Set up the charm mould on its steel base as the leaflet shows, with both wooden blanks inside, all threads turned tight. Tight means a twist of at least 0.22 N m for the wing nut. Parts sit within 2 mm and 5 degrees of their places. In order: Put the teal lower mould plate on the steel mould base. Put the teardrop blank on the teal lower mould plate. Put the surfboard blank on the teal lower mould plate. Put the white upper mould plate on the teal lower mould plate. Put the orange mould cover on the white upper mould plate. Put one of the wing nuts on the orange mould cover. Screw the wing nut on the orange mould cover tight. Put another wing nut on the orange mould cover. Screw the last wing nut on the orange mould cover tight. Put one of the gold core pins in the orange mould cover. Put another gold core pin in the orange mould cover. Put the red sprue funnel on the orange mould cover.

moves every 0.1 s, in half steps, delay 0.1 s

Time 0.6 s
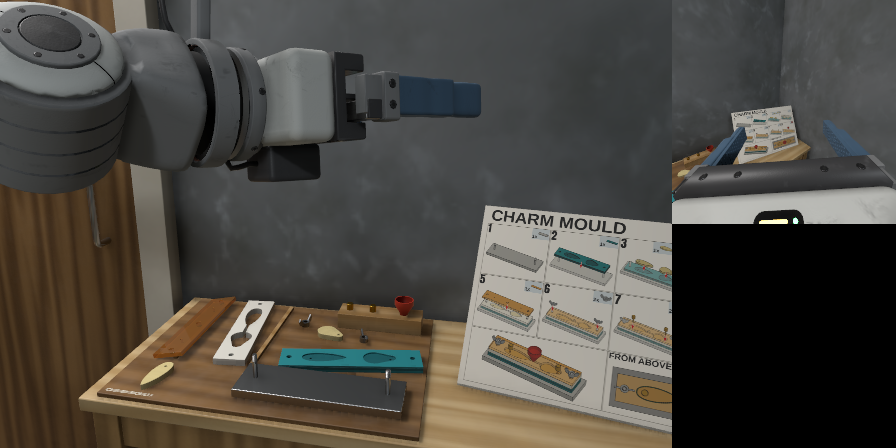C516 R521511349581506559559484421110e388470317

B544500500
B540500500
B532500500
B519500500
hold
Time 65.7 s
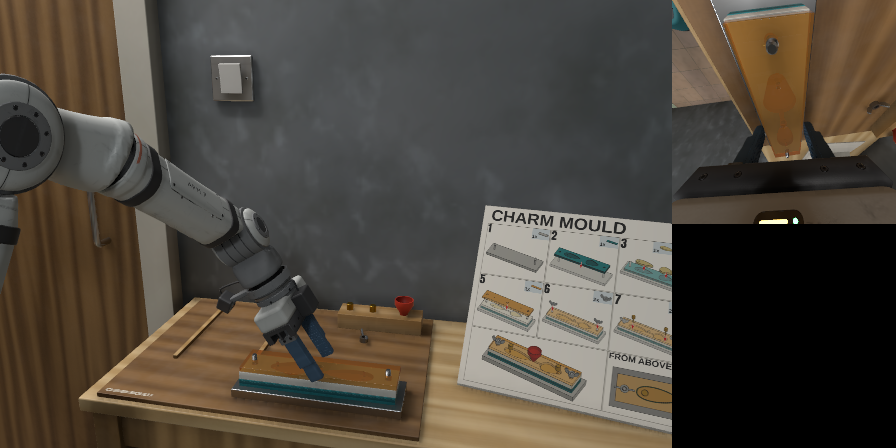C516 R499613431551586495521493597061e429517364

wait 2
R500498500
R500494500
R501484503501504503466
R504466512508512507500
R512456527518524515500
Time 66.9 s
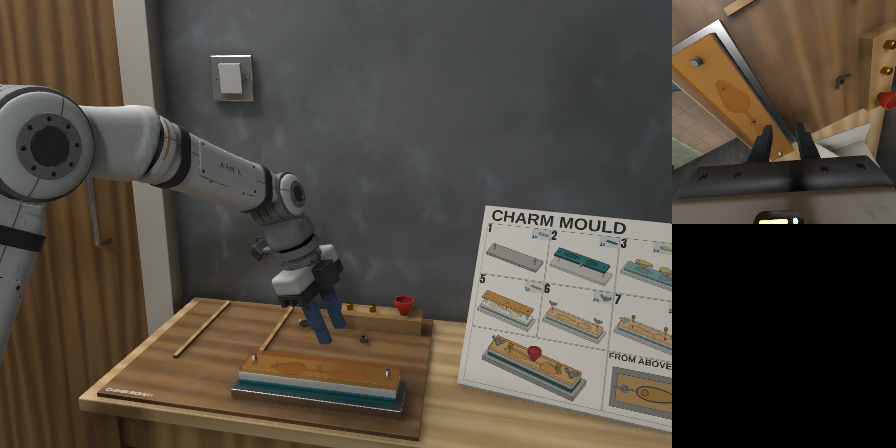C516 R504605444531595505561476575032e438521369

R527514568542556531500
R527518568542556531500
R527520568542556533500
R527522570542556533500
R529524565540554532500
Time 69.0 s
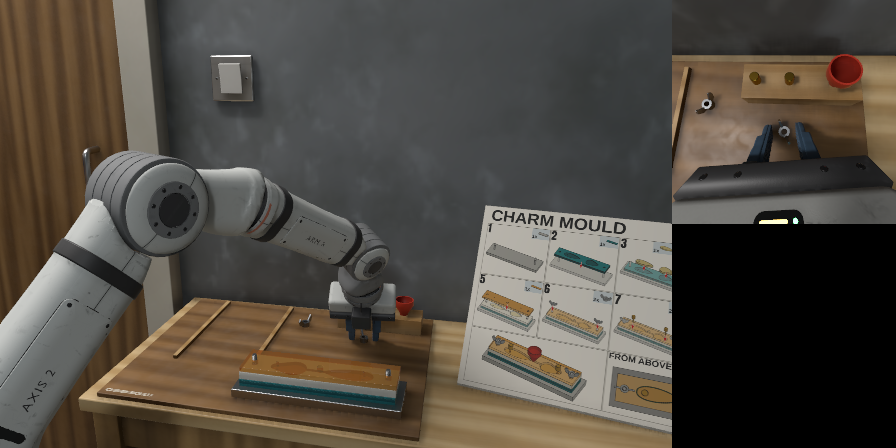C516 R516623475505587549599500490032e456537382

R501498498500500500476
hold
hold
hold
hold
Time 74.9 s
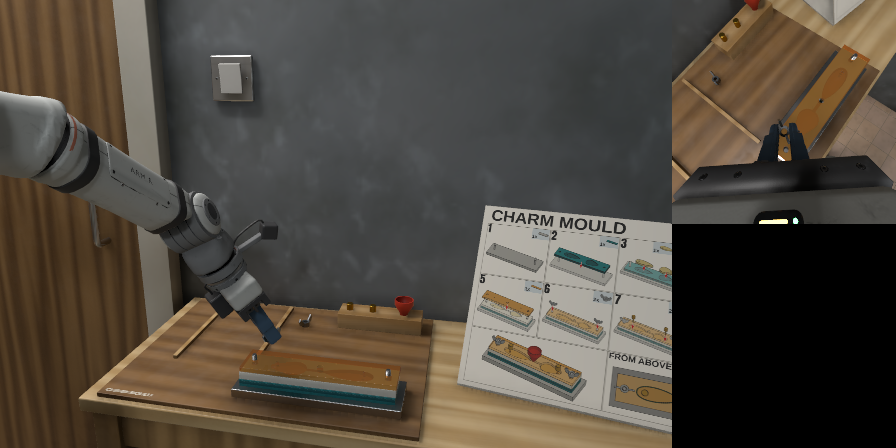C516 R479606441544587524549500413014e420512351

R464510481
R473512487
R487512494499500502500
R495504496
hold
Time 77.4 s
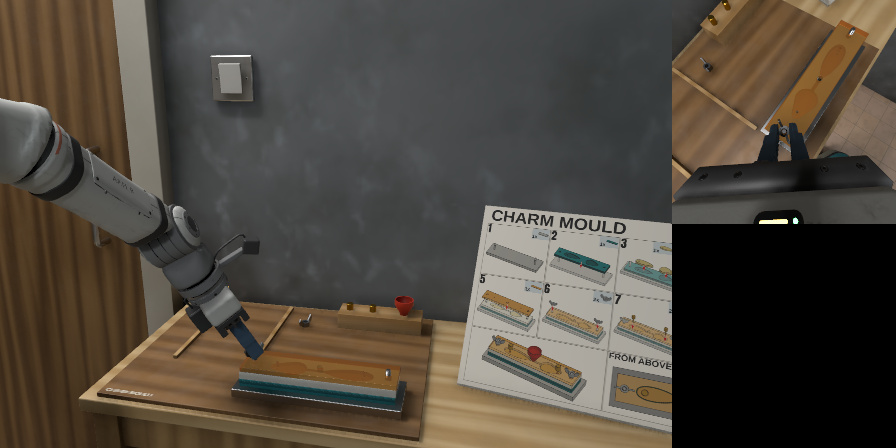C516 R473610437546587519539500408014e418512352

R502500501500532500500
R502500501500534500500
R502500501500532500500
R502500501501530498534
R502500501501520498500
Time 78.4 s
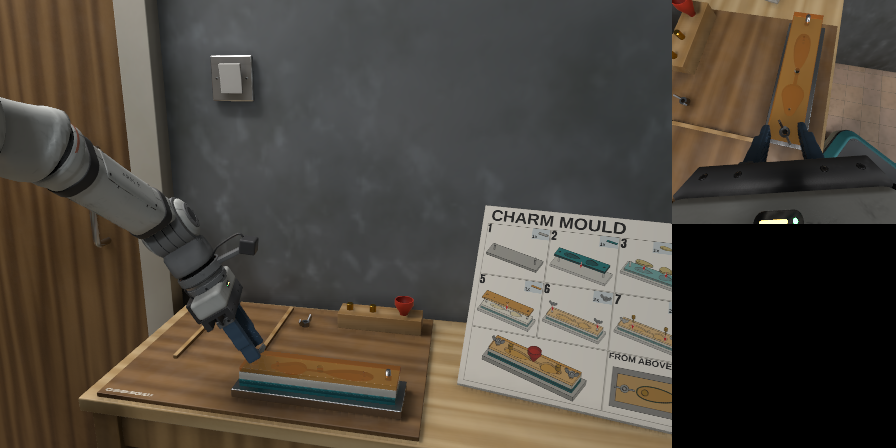C516 R473610437550587503506500400047e419514358

hold
R501500498
R504502489
R508504482
R522504484500498500500
R535502491500496500500
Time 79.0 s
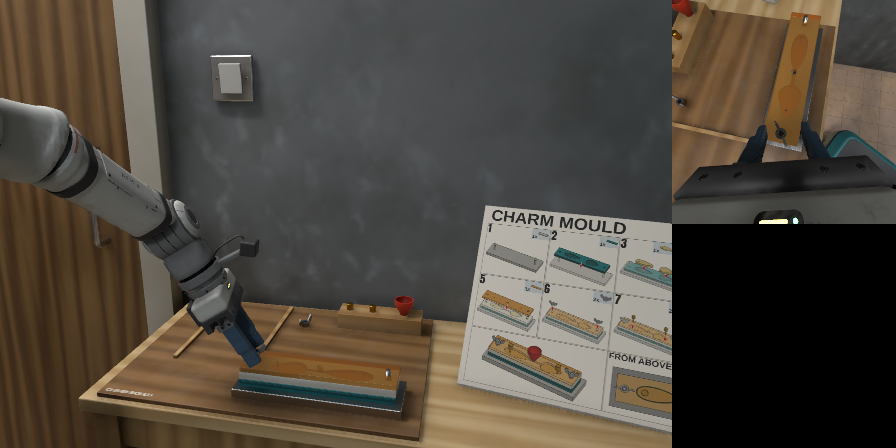C516 R474611435550587503507500400048e420513357

R537500483500496500500
R527498469500496500500
R508498456500494500500
R494498456500494500500
R476500464500494500500
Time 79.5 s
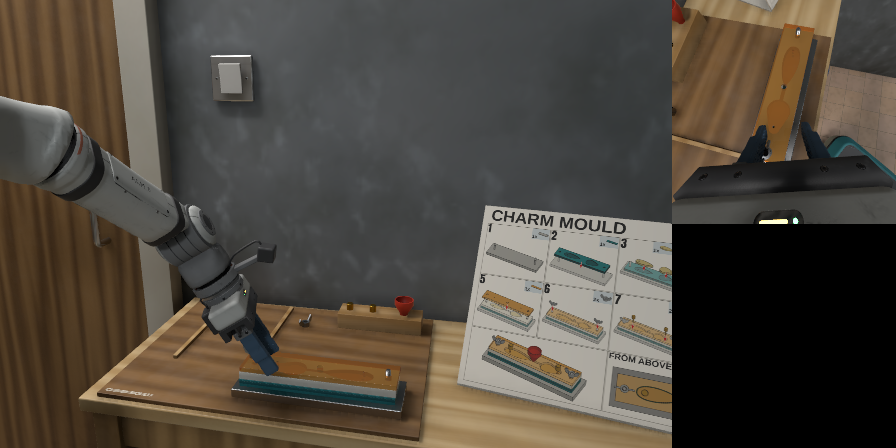C516 R480611429549587505511500401049e420512351

R464500481500496500500
R456500493500496500500
R456500498499494502500
R463500515500494500500
R474500533500494500500
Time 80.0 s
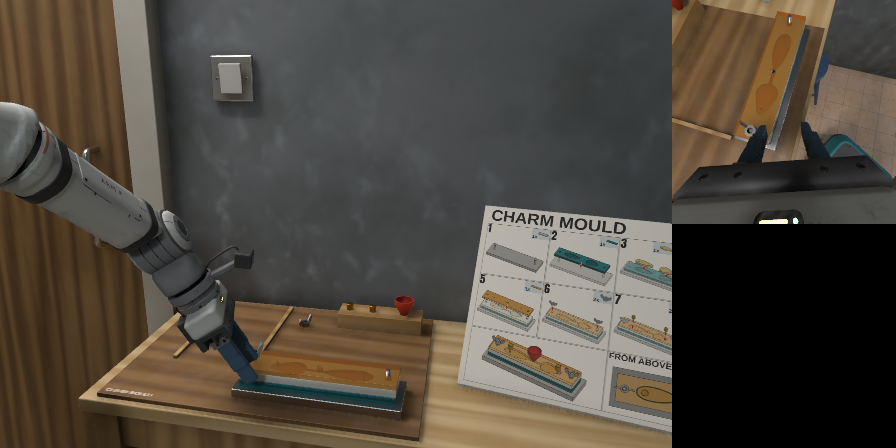C516 R471611425549587508515500401048e416511347

R488502547500494500500
R506500544499494502500
R524500536499494502500
R539500522500494500500
R545500509
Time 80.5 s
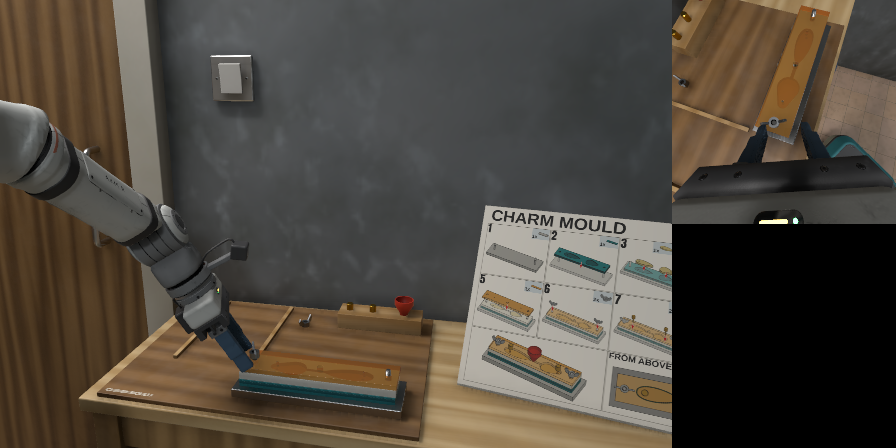C516 R472611434548587509520500402048e419512354

R548500502500496500500
R539500486500494500500
R529500470500494500500
R512498458501494498500
R496498456500496500500
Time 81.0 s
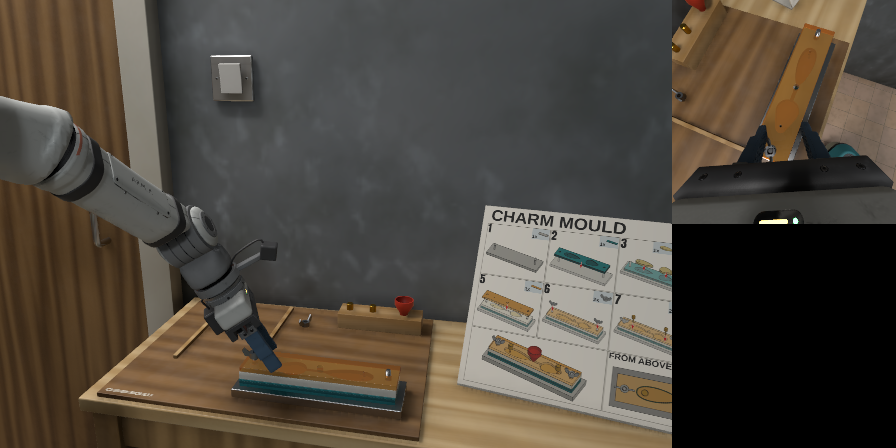C516 R481611432548587512524500403049e420512351

R479498463500496500500
R466500476500496500500
R458502488500494500500
R454502493
R459498514500494500500
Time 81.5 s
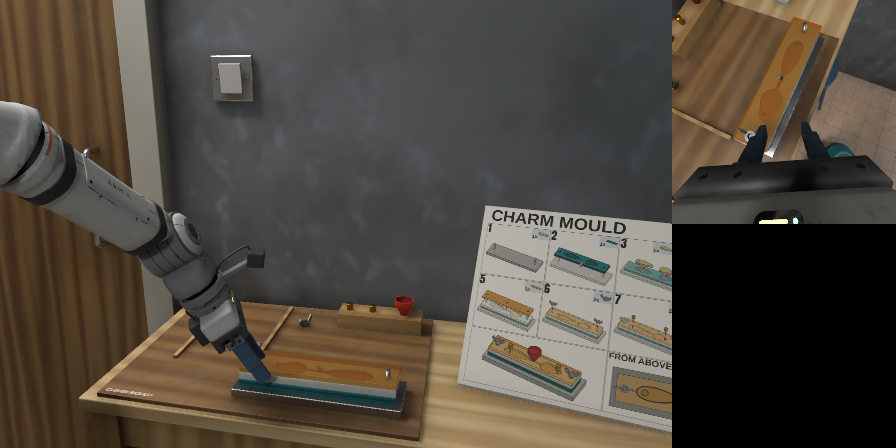C516 R474611425548587514528500404048e416510344

R470500532500494500500
R489500545500494500500
R504500544499494502500
R521500539500494500500
R535500527500494500500
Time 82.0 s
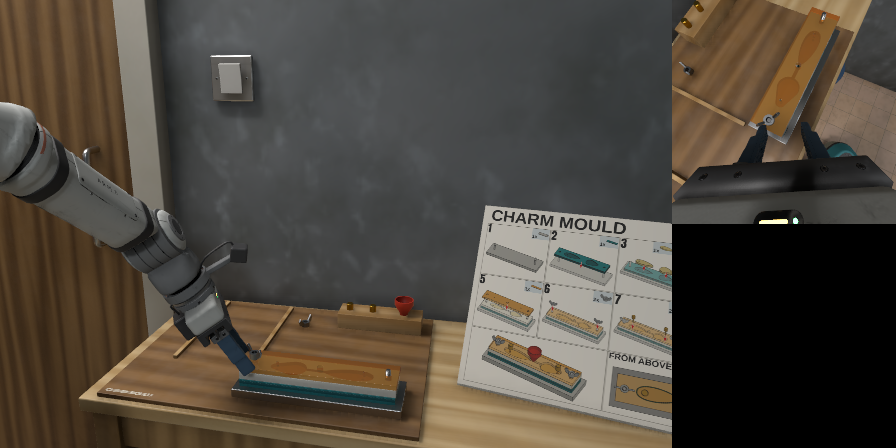C516 R470611433547587516532500405048e418511350

R545500515500494500500
R549500506502496501500
R540500488502496501500
R532498475500496500500
R519498475
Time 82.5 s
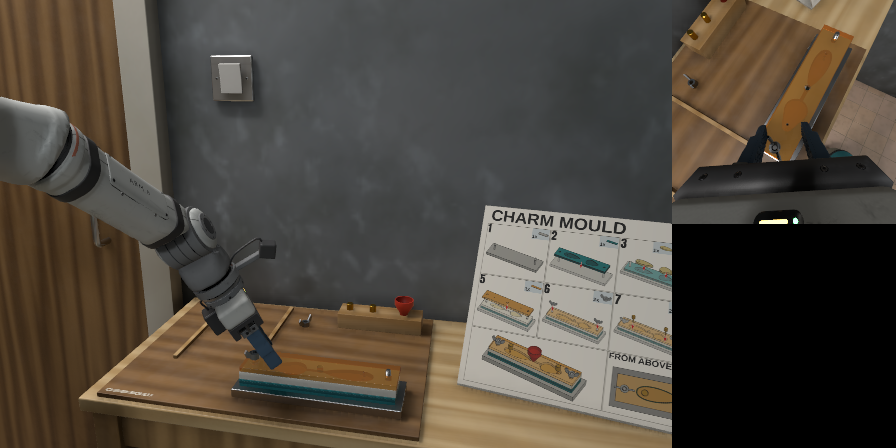C516 R480611435546587518536500407048e421512351

R508500488501498498500
hold
hold
hold
R496500482498498499500
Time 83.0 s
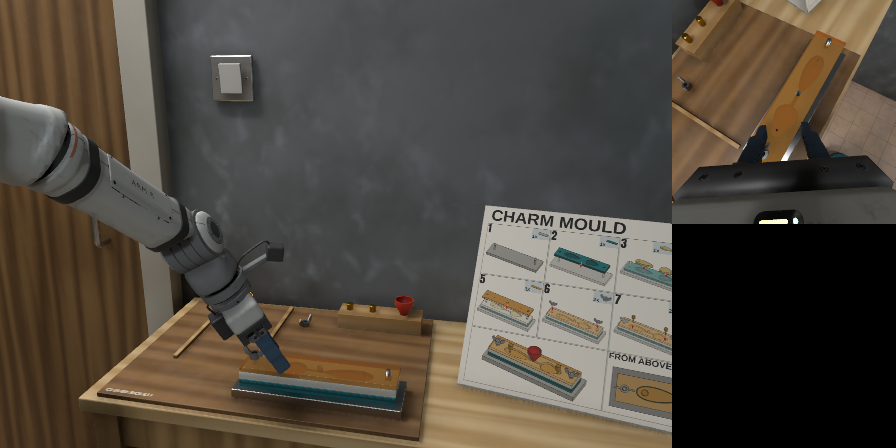C516 R482611432546587519538500407048e420512350

R491500465498496499500
R479500461500496500500
R469500475500494500500
R459500484499494502500
R455500489499494502500
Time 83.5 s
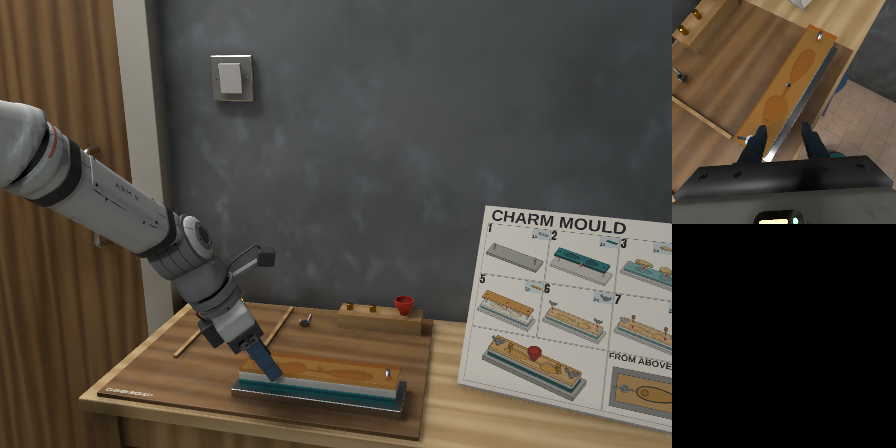C516 R478611426546587520541500409048e417510343

R461498510500494500500
R469500530
R485500544500494500500
R502500545
R518500540500494500500
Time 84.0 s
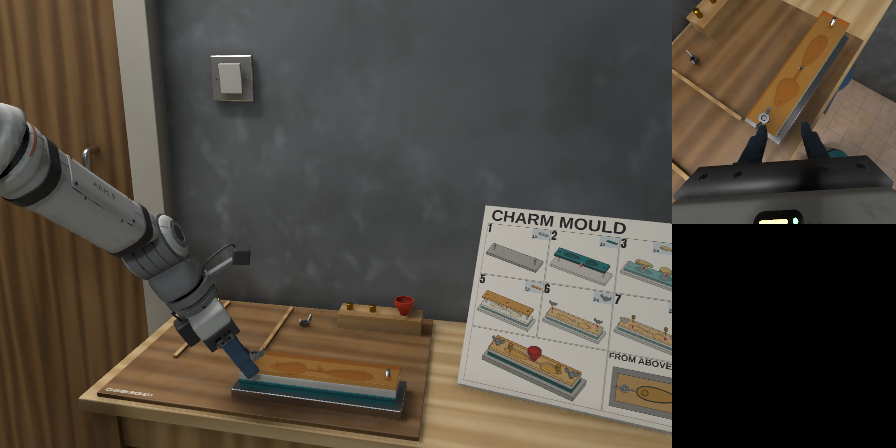C516 R471611431545587522545500411048e417511346

R532500530500494500500
R542500520500494500500
R547500512502494501500
R542500493
R534498474500496500500
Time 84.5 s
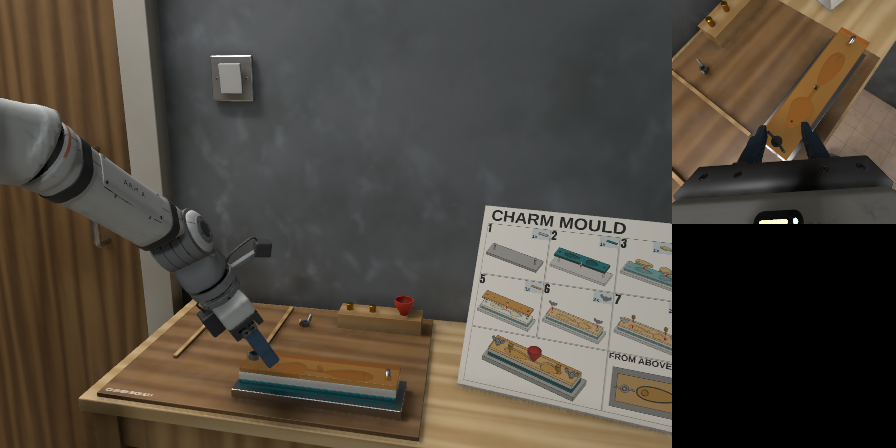C516 R479611437543587524549500413048e420512350

R519498458500494500500
R500498456
R484500459500496500500
R471500473500494500500
R461502478498494499500
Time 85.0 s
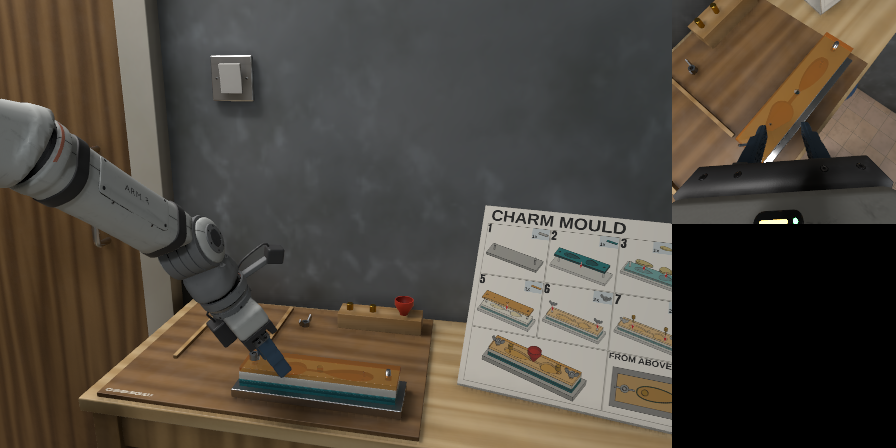C516 R480611428542587527552501415049e418510343

R457500483498494499500
R458500507500494500500
R467500529500494500500
R481500542
R497500546499494502500
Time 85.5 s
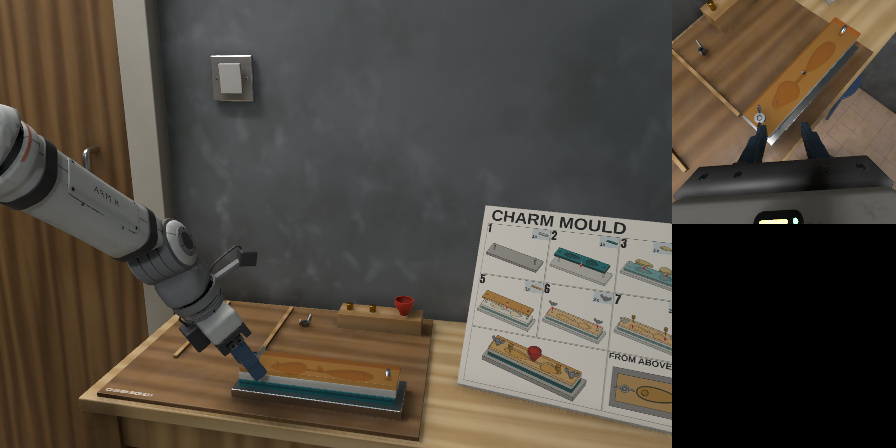C516 R472611429541587528556500417048e416510342

R516500539499494502500
R530500531502494501500
R540500524502494501500
R543500517
R528500510500498500500
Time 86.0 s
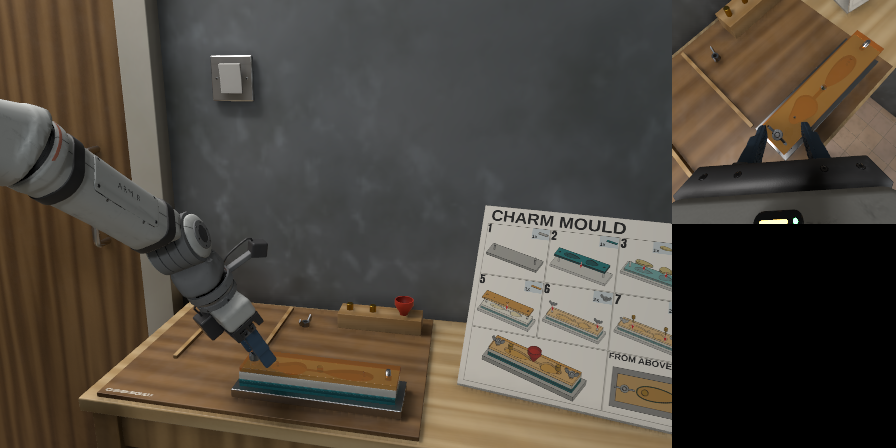C516 R477611437539587530560500420048e420511349

R509500503
R484498505
R466498507
R461500502
R473502491
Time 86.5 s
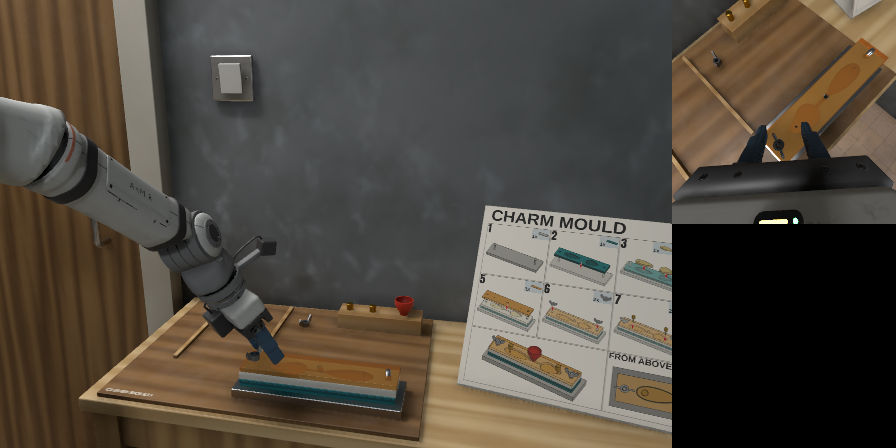C516 R475611439539587530560500420048e419511349

R486502491
hold
R498500499
R501500498500500500460
hold
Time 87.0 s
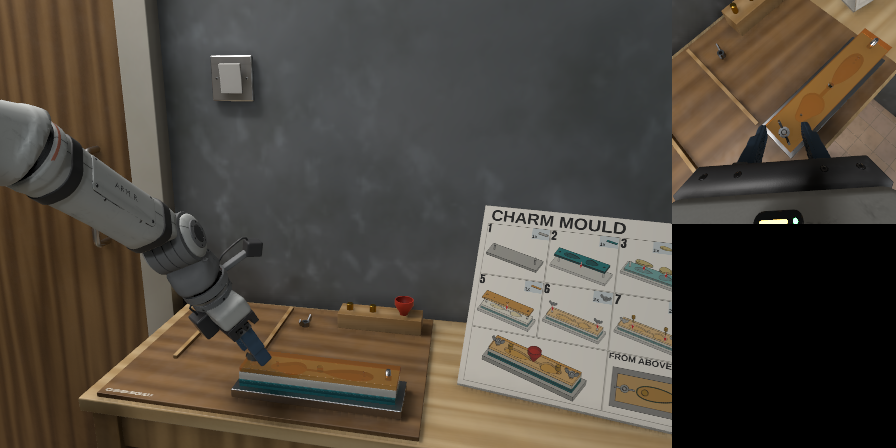C516 R473611437539587530560500420048e418511348

hold
hold
hold
hold
hold
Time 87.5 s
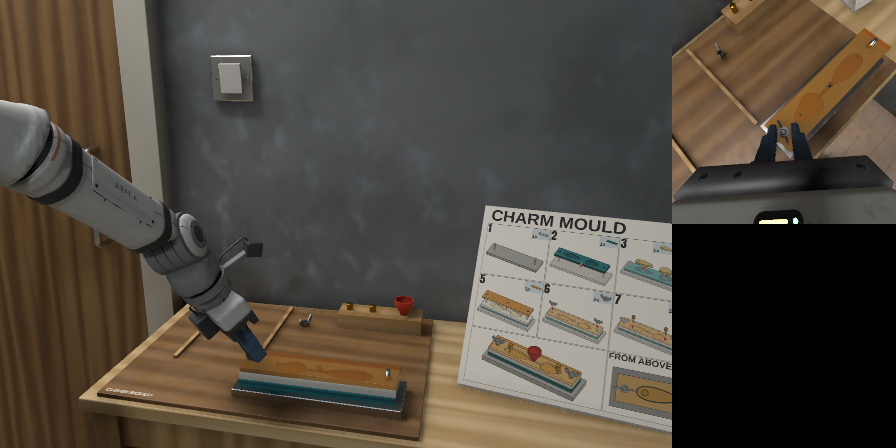C516 R473611438539587530560500420015e418511348

hold
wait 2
R501500498500516500500
R501500498500532500500
R501500498498542499500
R501500498498542499500
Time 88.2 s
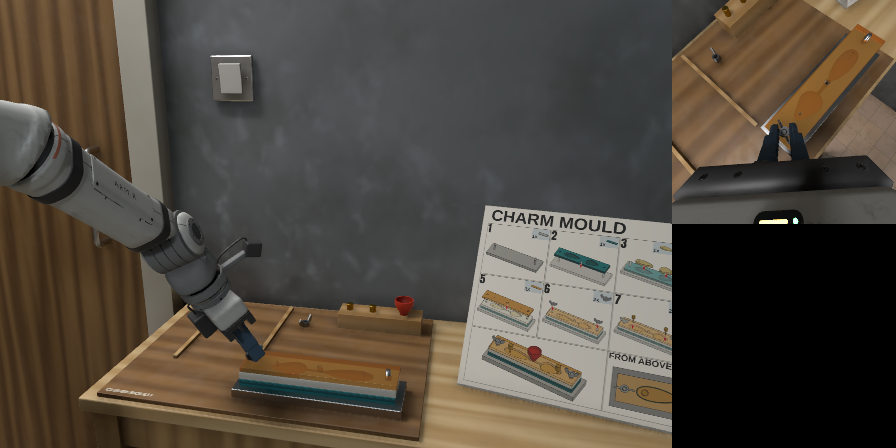C516 R473611438543587525549500413014e418512350

R501500498500542500500
R501500498500542500500
R501500498500542500500
R501500498500542500500
R501500498500542500500
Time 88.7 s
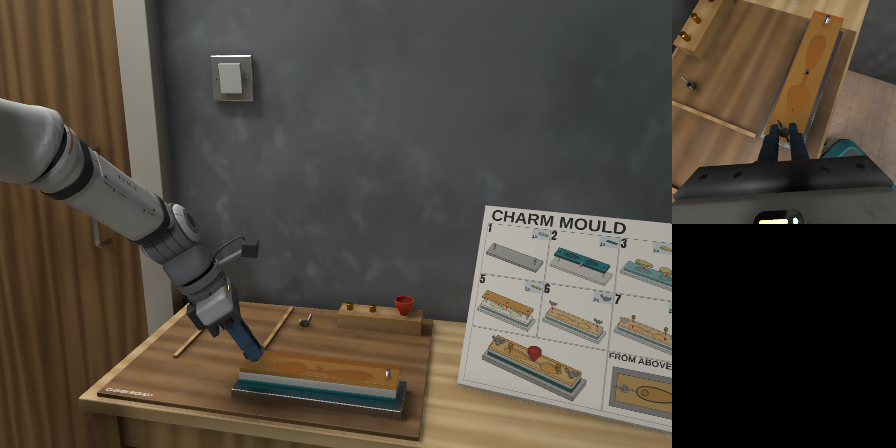C516 R473611437549587508516500401014e419513357

R501500498500544500500
R501500498498544499500
R501500498498542499500
R501500498500532500500
R501500498500522500500
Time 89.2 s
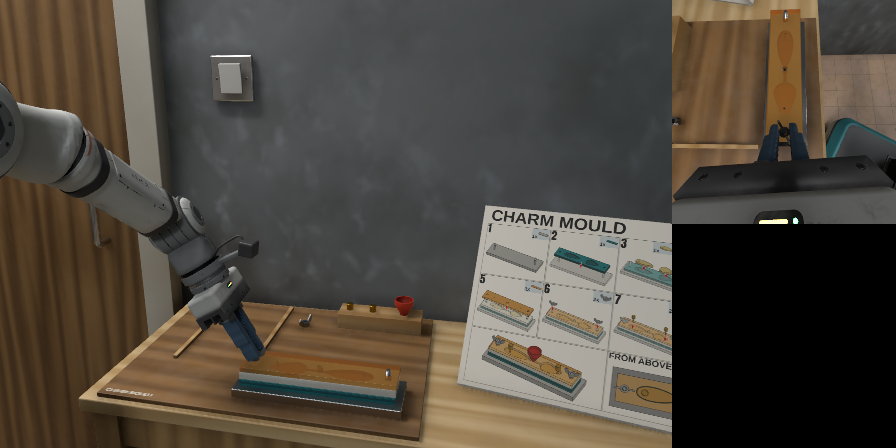C516 R473611437548587490481500402014e421516365

R501500498500518500500
R500500500500496500500
hold
hold
hold
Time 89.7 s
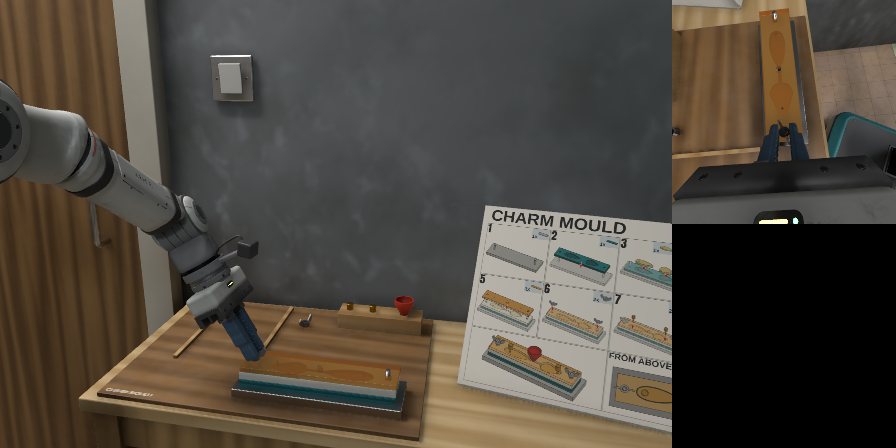C516 R473611437548587490478501402014e421516365

hold
R501500498498498499514
hold
hold
hold
R500498500500500500500
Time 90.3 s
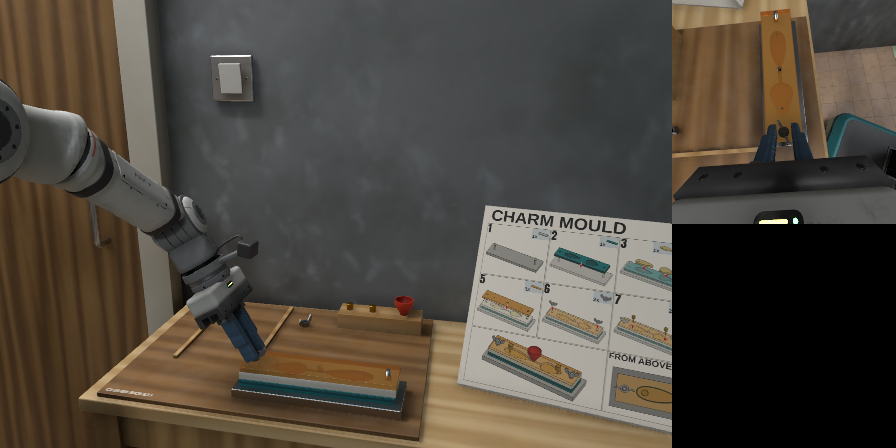C516 R473611437548587489479500402028e421516365

hold
R500488500
R500472500
R504462512499494502504
R510466533500482506500
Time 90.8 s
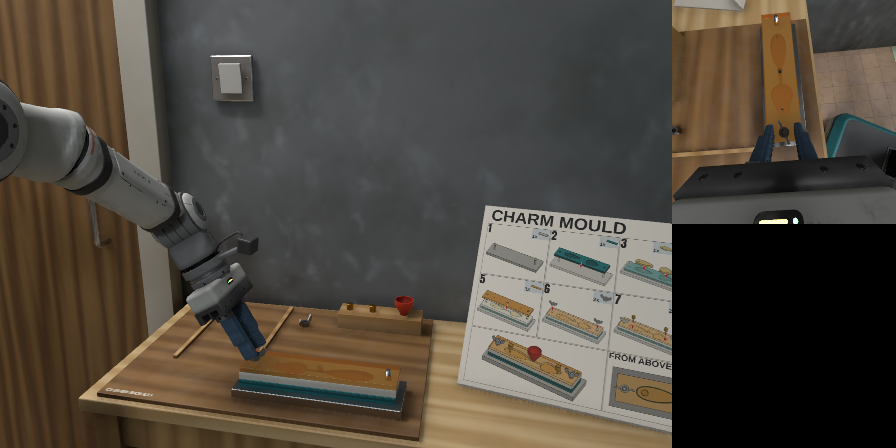C516 R473608437548587490479500402028e421515363

R517482561499468510500
R525496582498454512500
R529508594499448510500
R530514597502444507500
R530516597505444504500
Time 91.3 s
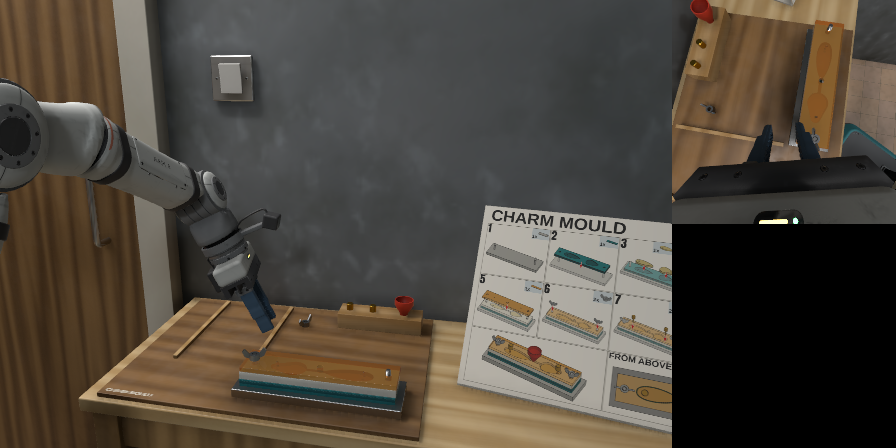C516 R478605454542591503512498401032e425520372

R530518599506444502500
R530522599505446497500
R530524597506446494500
R527524589507450492500
R524522578508456490500
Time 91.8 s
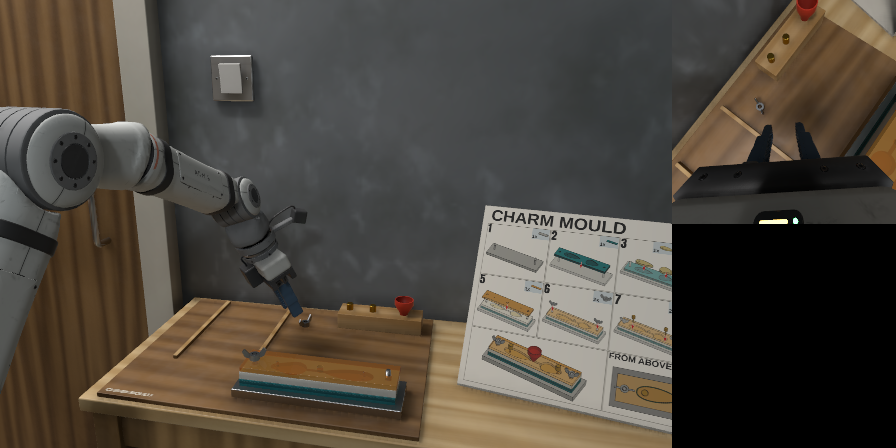C516 R486610479536590525556501417032e432528384

R519522561507466492500
R514518541504478493500
R507514522504488495500
R501506511
hold
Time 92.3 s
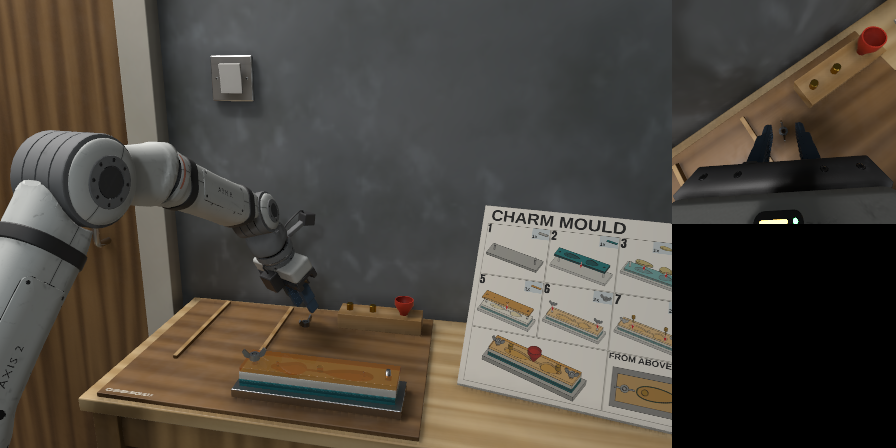C516 R489615490535587536573499431032e435532389

R500498500
hold
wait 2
R500506500500490500500
R498516499499482502500
R501528498499482502500
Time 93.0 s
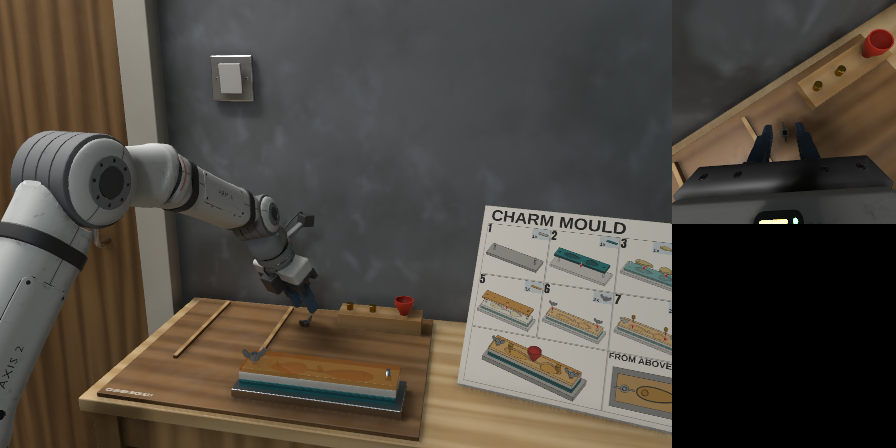C516 R489616490532587538577500436032e436532388

R501536498500490500500
R501532498500496500500
R498524499
hold
R500506500
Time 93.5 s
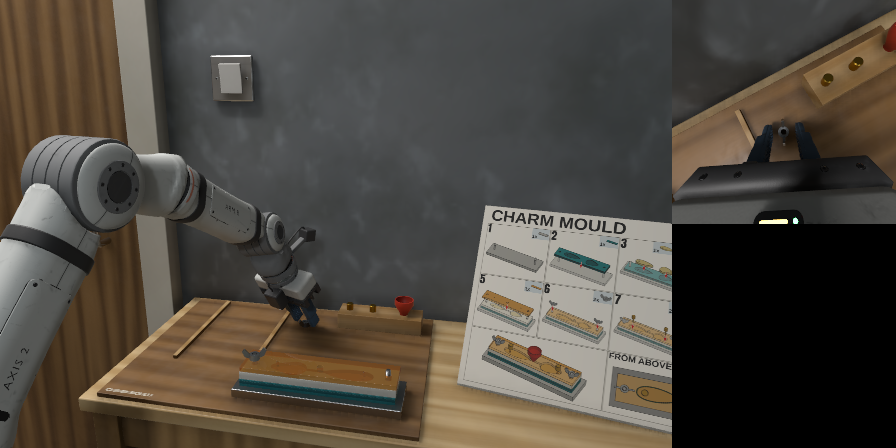C516 R489623490530587539580500440032e437534390

hold
R500500500500500500476
hold
hold
hold
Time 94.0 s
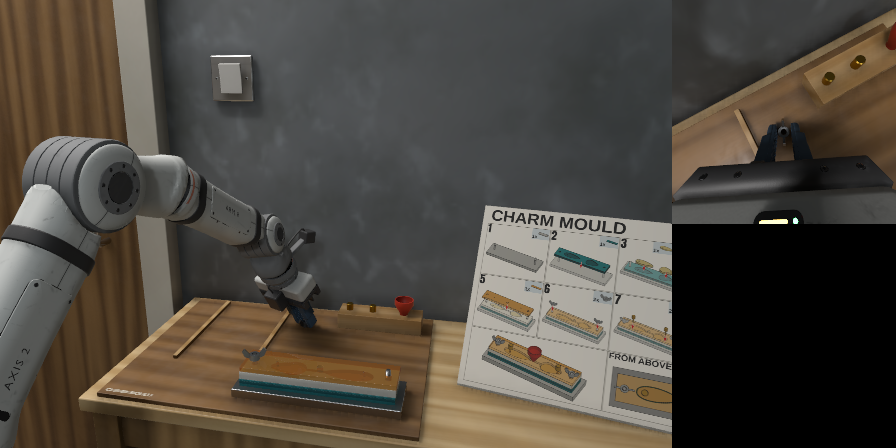C516 R489623490530587539580500440015e437534390

hold
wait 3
R501488498
R502474494
R510462478500504500500
R517460455500508500500
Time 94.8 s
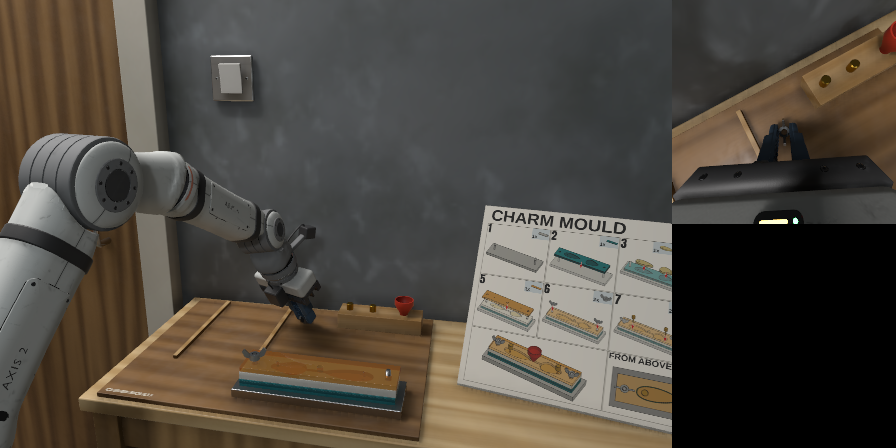C516 R490619489530587539579500439015e437532388

R529462427500512500500
R535464408500514500500
R541470398500516500500
R542472396500518500500
R542476396498518499500
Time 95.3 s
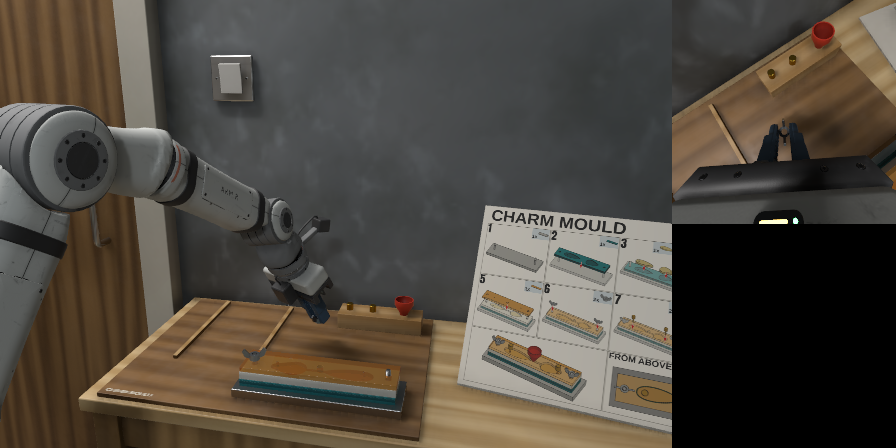C516 R499611467535586536571501430015e435522373

R542478396498518499500
R542480394498518499500
R542482394498518499500
R542484394498518499500
R542488396498518499500
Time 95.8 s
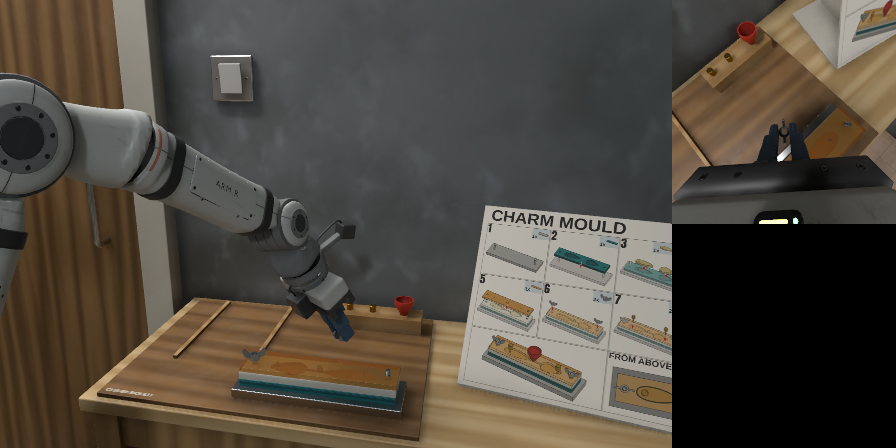C516 R509606441540587530560500420015e433516358

R538490405500516500500
R533494420500514500500
R524500443498510499500
R515504461498506499500
R507504479
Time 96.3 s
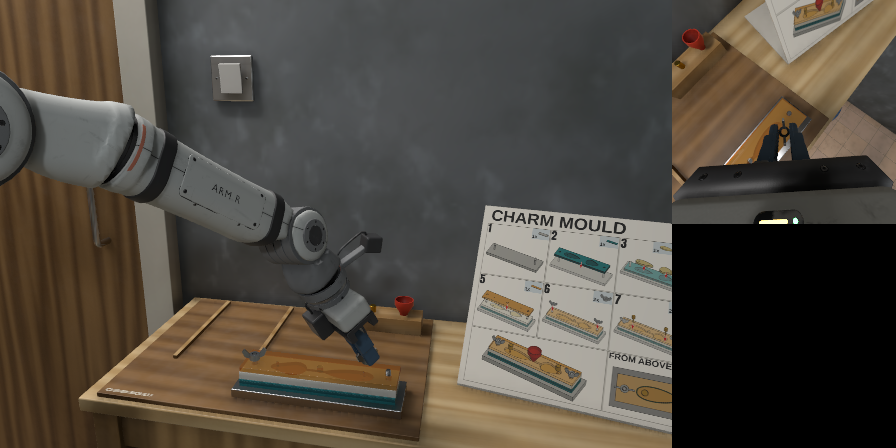C516 R516605423543587525551499414015e431513350

hold
hold
hold
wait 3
R510502508
R521502513
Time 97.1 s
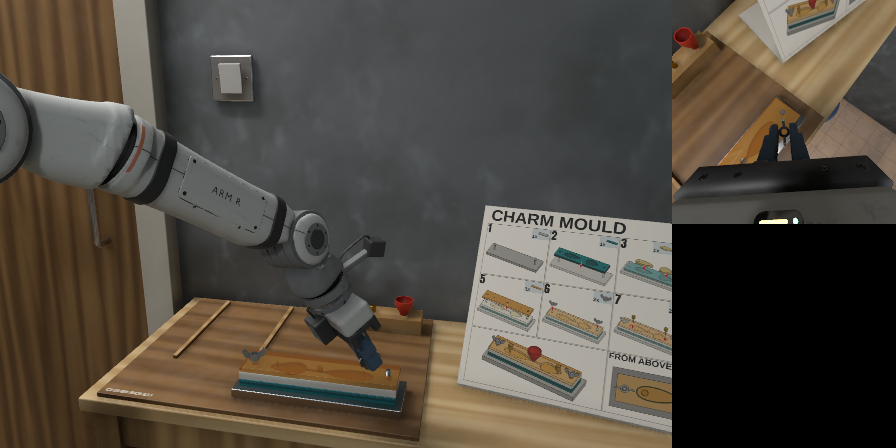C516 R517605422543587525551499414015e432514350

R532504519
R533504520502502501500
R526508515
R516512510
hold
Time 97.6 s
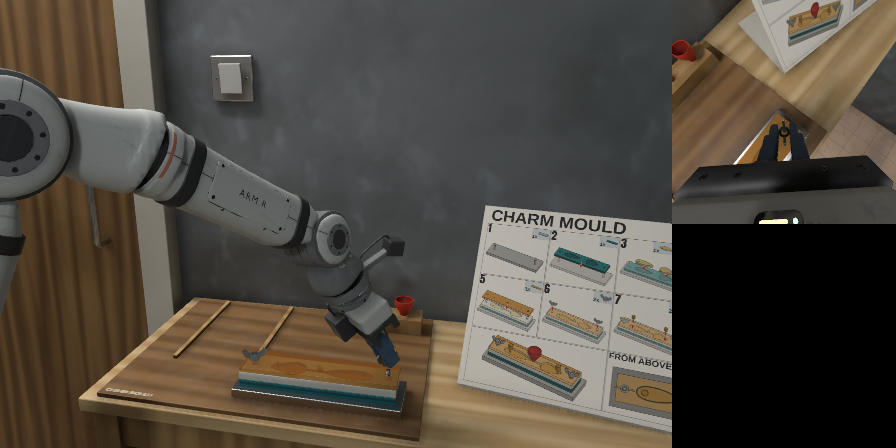C516 R524607426543587525550500413015e437516355

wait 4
R500500500
hold
R500504500
R500506500
R500510500
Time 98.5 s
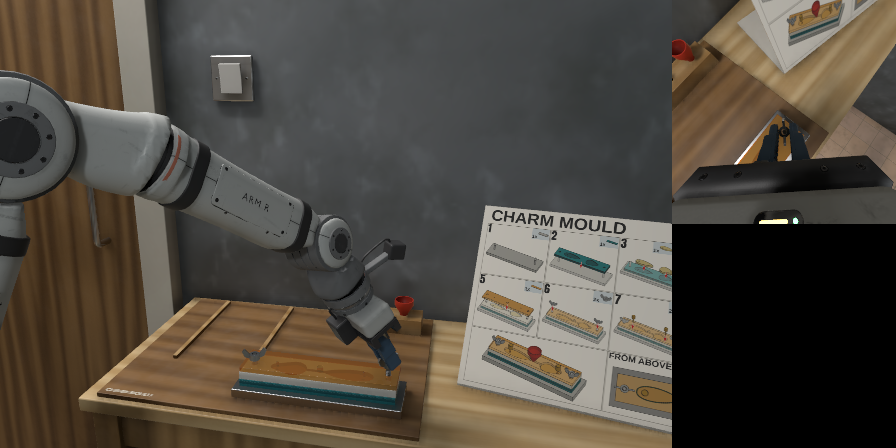C516 R524608426543587525550500413015e438516355

R500510500
R501510498
R501510498
R500512500
R500500500
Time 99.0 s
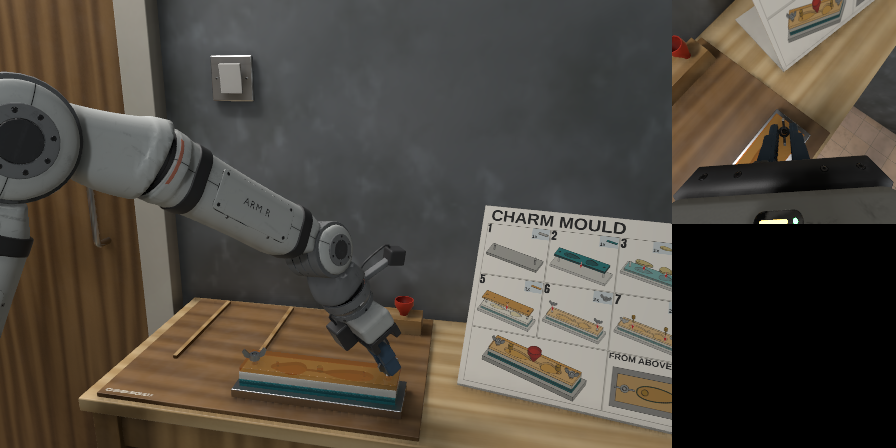C516 R524610426543586525550500413015e438516355

hold
hold
hold
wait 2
R500500500500512500500
R500500500500524500500
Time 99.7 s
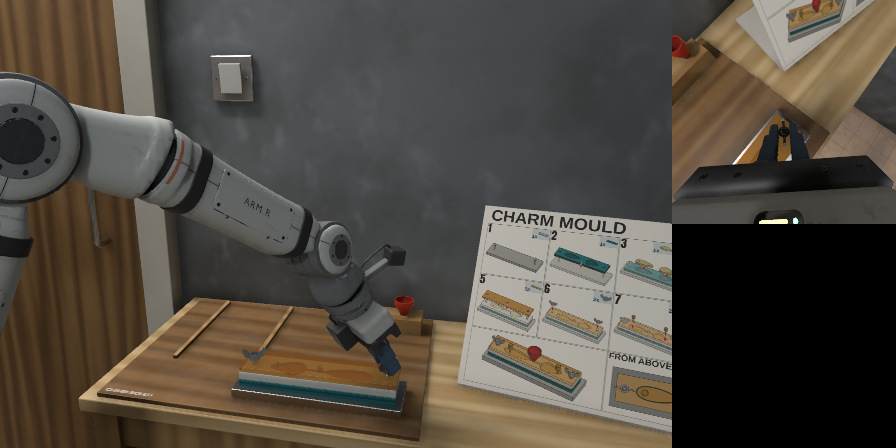C516 R524610426543587525550500413015e438517356

R500500500497532501500
R500500500499532502500
R500500500500532500500
R500500500500532500500
R500500500500532500500
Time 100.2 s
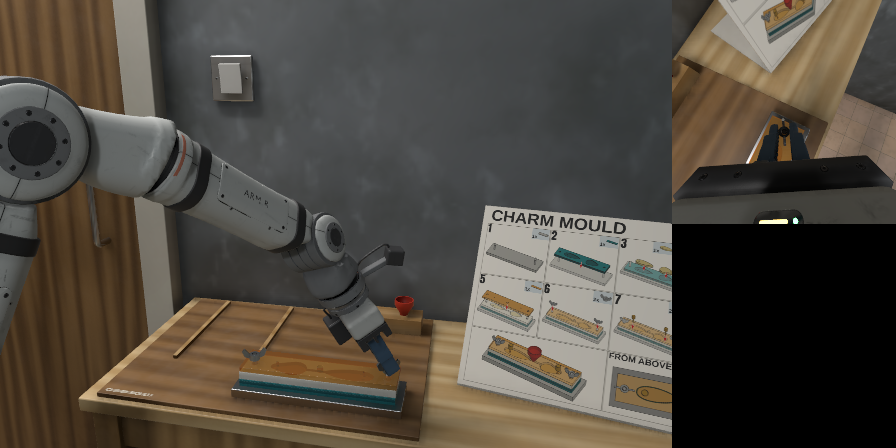C516 R524610426548587512525500403015e438518359

R500500500500530500533
R500500500500520500500
hold
hold
hold
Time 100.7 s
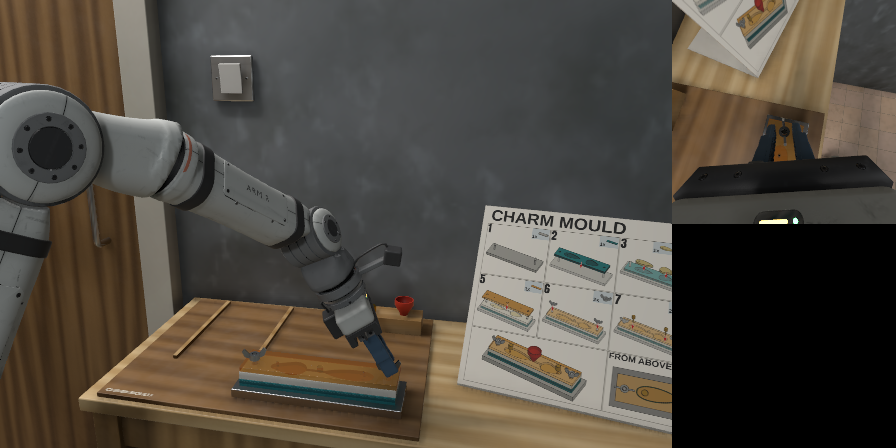C516 R524610426549587503508500400032e439519362

hold
hold
hold
R501500498
R503502491
R508504484
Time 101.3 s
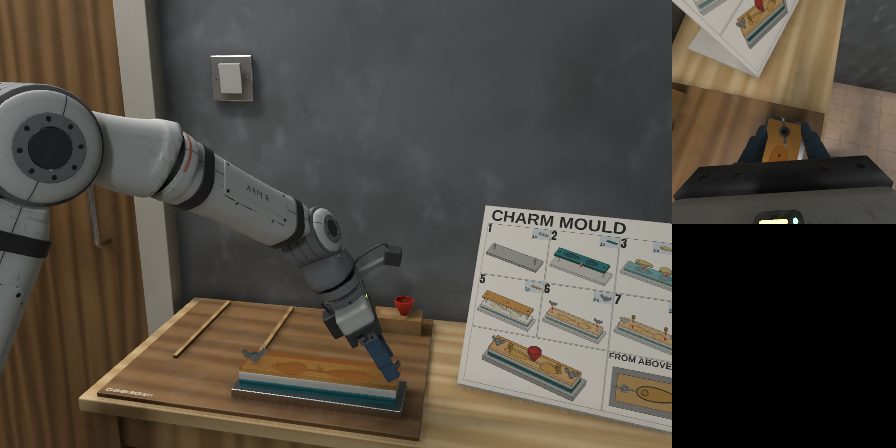C516 R524610426549587504508500400048e439519361

R522504484
R535502491500498500500
R536500482
R526500467
R507500456500498500500
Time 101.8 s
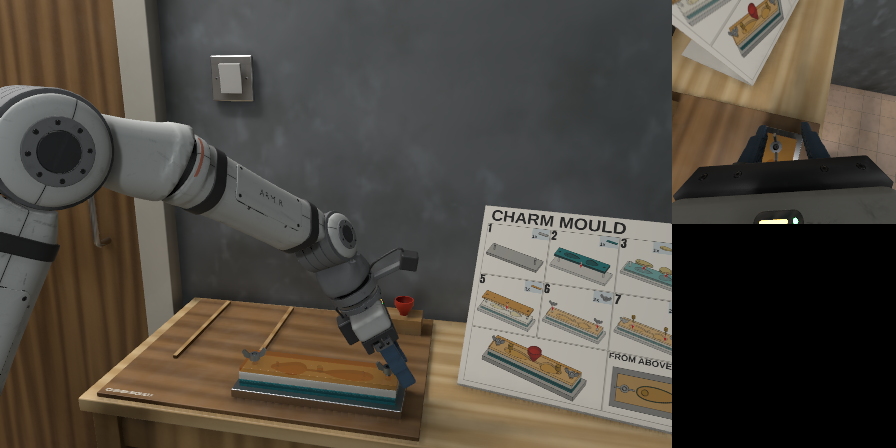C516 R531611422549587504509500400048e442519360

R492500455
R476498466
R463500479500498500500
R455500495
R451502500
